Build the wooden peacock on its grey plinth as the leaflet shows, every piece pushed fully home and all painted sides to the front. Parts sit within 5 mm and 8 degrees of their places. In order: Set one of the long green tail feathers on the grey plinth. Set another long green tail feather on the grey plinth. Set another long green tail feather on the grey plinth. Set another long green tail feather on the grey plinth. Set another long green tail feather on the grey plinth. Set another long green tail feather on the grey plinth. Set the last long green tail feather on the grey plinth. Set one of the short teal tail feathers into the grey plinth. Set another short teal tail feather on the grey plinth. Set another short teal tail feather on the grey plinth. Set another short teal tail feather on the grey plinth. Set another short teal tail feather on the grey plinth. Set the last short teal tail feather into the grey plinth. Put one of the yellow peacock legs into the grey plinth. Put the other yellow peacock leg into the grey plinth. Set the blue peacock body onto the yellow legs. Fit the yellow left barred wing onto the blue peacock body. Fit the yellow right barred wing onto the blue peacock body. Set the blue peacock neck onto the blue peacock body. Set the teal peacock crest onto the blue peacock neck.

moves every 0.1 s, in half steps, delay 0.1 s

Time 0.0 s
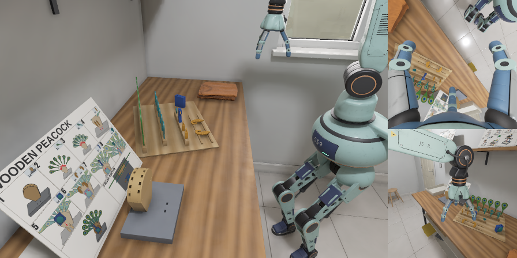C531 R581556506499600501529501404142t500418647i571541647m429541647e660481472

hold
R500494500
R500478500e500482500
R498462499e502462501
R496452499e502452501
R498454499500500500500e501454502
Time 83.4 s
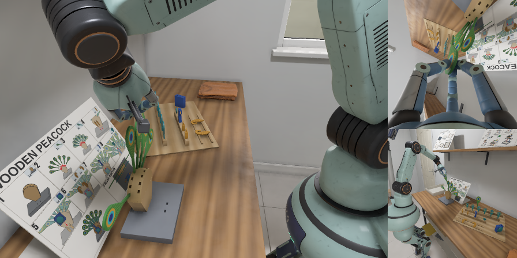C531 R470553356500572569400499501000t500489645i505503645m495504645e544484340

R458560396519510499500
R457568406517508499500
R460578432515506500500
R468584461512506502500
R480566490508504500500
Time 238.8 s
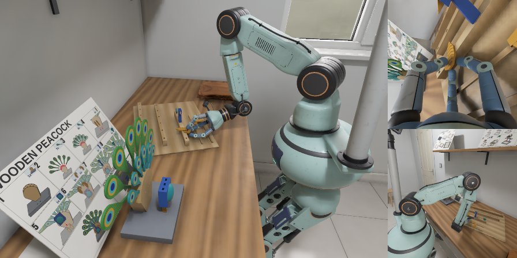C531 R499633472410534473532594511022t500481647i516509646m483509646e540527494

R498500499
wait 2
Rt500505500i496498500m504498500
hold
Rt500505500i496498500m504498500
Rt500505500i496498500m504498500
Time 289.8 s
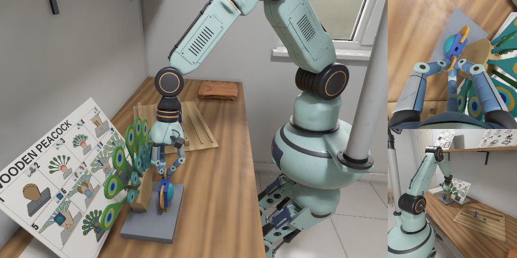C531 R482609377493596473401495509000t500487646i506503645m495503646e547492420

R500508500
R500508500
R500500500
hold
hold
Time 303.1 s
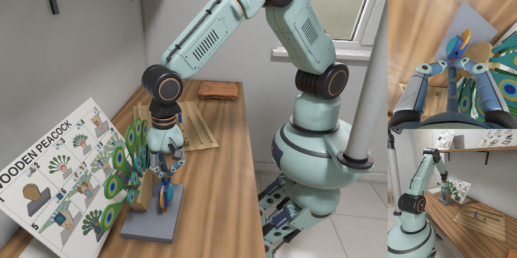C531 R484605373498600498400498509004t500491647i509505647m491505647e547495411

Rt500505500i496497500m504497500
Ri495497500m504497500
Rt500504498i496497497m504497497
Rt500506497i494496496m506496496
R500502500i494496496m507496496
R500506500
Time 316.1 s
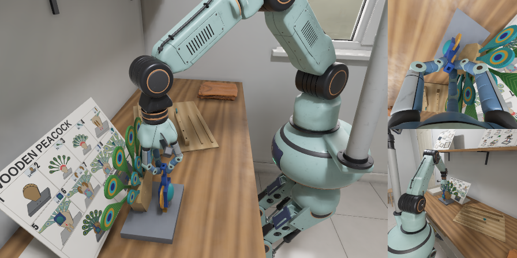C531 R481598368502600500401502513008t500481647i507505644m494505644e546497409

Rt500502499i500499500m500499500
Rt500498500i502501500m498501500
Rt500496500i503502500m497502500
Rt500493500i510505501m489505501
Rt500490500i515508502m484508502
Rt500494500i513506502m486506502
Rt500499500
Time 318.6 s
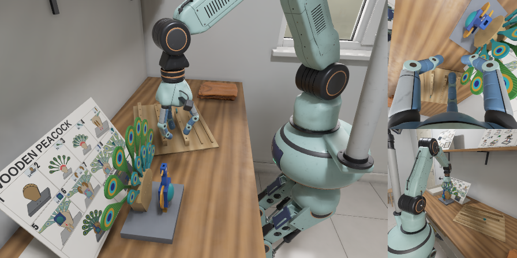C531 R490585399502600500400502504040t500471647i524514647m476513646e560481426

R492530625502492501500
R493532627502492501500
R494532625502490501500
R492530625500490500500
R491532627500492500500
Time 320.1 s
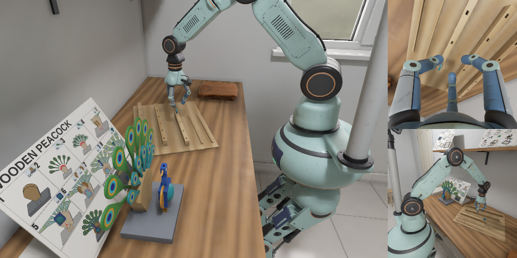C531 R482613501501600499402501478040t500471647i524514647m476513646e543500468

R489558572
R493544544501498502500
R497522518
R497506503502498501500
hold
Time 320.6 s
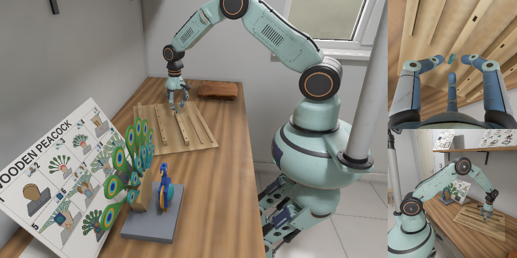C531 R481622513500600500403500476040t500471647i524514647m476513646e539508475

hold
hold
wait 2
R501512498t500506500i496497500m504498500
R502526499
R502532499501500502500t500506500i495497500m504498500
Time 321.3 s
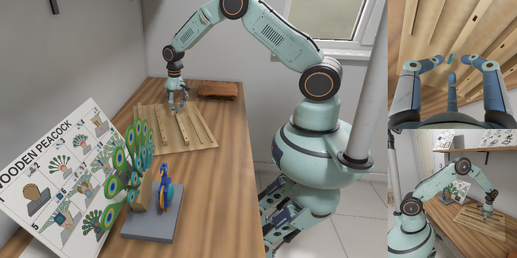C531 R481624512500600500403500475036t500474647i523513647m477513646e538509475

R502528501t500506500i495497500m504498500
R500516500t500506500i495498500m504498500
R500506500t500506500i495497500m504498500
Rt500506500i495497500m504498500
Rt500506500i495497500m504498500
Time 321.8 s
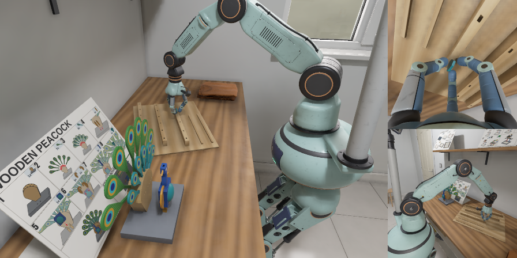C531 R481628512499600501403499475020t500484647i516509647m483510646e538511476

Rt500506500i495497500m504498500
Rt500506500i495497500m504498500
Rt500501499i497498499m504498500
Ri500500499m504497500
Rm504497500
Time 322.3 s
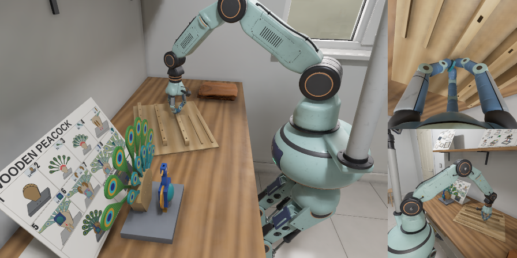C531 R481628512499600501403499475009t500488647i510507647m488508647e538511476

Rm505497500
Rt500502499i499498499m501499499
Rt500508496i491494495m508495494
Rt500514493i484490490m514491490
Rt500517491i482488488m517488488
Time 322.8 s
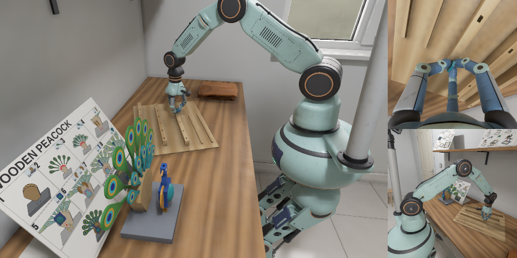C531 R481628512499600501403499475004t500489646i508506645m494506645e538511476

R500498500i486489490m514489490
R500484500t500516491
R499466498m513489490
R500446485500502500500
R501434467
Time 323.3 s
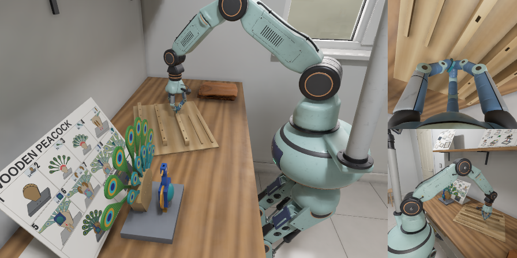C531 R481623512499600501403499476001t500489646i506505644m495505645e540507474

R500436435500504500500
R501446406498508499500i488489491m512488490
R500454389498508499500
R501458385501508498500
R499458383501508498500
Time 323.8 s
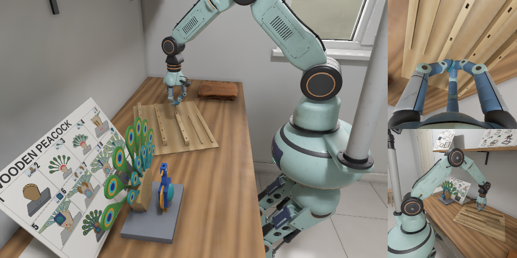C531 R481608490499600501402499481001t500489646i506505644m495505645e546493459

R499458383498508499500
R501460384498508499500i488488491m511487490
R502460380498510499500
R500464379499510498500
R500466381499508498500
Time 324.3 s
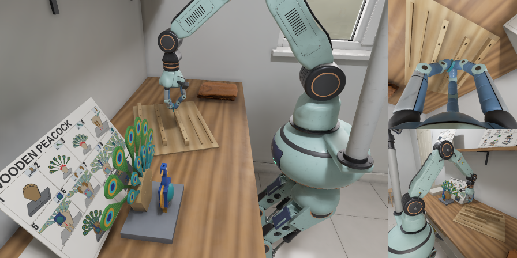C531 R482597457499600501401499489001t500489646i506505644m494505645e553485445

R500466381498508499500i485490489m515490488
R500466379498508499500
R500468381498508499500
R499470379498508499500
R499472379498510499500m515489489
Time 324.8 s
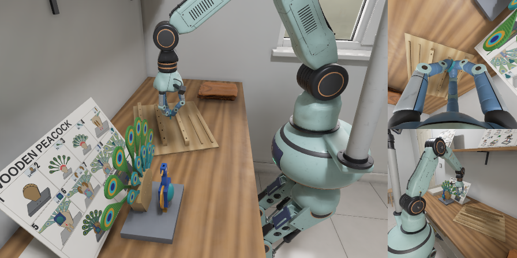C531 R482588425499600501400499497001t500489646i506505644m495505644e557482433

R501474377498510499500
R499476377498508499500
R499476377498508499500
R499478377500508500500
R500484381500508500500
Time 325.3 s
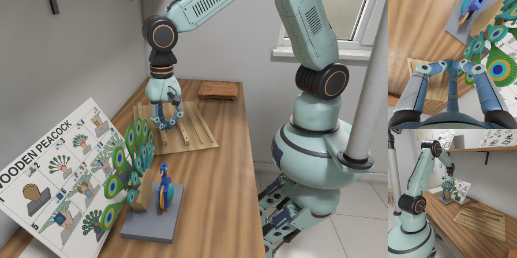C531 R482581391500600501400500506001t500489646i506505644m495505644e555485421

R500504394498508499500
R500526415498506499500
R500534444498504499500
R501530475
R500518494
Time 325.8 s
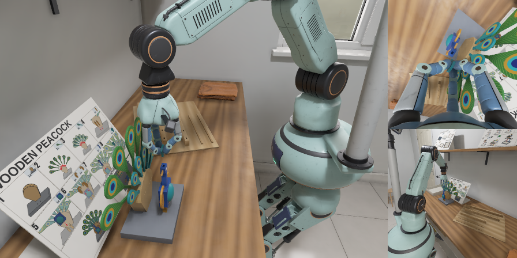C531 R482585368501600501401500511001t500489646i506505644m495505644e550492411

hold
R500500500499500502500
hold
hold
hold
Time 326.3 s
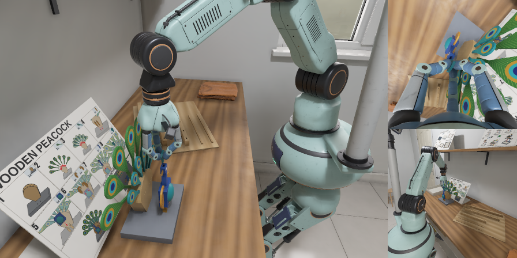C531 R482586368500600500401500511001t500489646i506505644m495505644e551492411

hold
R500502500498500499500
R502506499497500497500
R503508497497500497500
R502510499
R501510502498500499500
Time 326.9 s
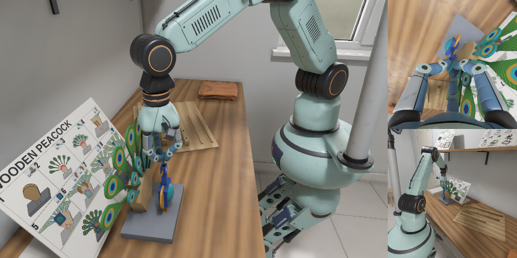C531 R483588367501600498401501511001t500489646i506505644m495505644e550492411

R500510506
R498508506
R499506502
R501506498
R501506498
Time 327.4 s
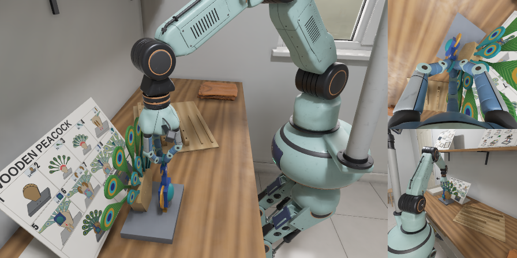C531 R483590368501600498401502511001t500489646i506505644m495505644e549492411

R500506500
R500508500
R500512500
R500512500
R500508500
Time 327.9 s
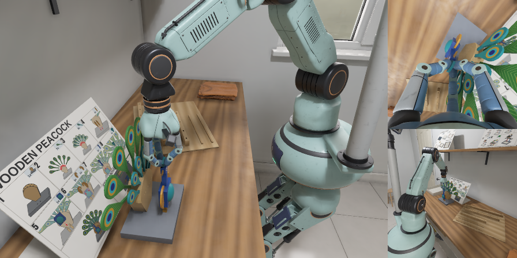C531 R483592368501600498401502511001t500489646i506505644m495505644e549493411

R500500500
hold
hold
hold
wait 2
Rt500511495i489493493m511492493
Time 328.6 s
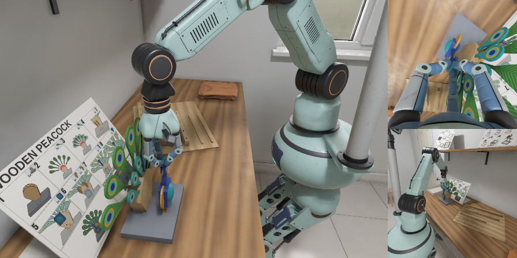C531 R483592368501600498401502511001t500489646i506505644m495505644e549493411

Rt500503498i497498498m503498498
Rt500499500i501501500m499501500
Rt500497500i503502500m497502500
Rt500495500i505502500m495502500
Rt500481499i516508501m484508501
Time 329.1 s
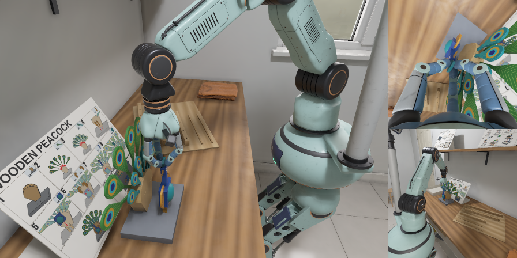C531 R483592368501600498401502511008t500486647i509507644m492507645e549493411

Rt500475500i523512502m476512502
Rt500481500
Ri513506501
hold
Rm498501500
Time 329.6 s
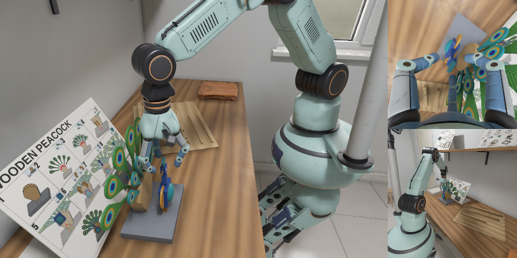C531 R483592368501600498401502511058t500462647i532518647m469519647e549493411

Ri501501500
Rm499500500
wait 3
R500498500
R500488500
R500476500
R500456500
R502442499
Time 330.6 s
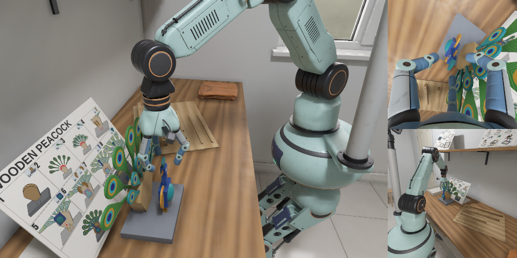C531 R483588368501600498401502511059t500462647i532519647m467519647e550492411

R517442499
R535450496
R557456492
R576464491
R582466491
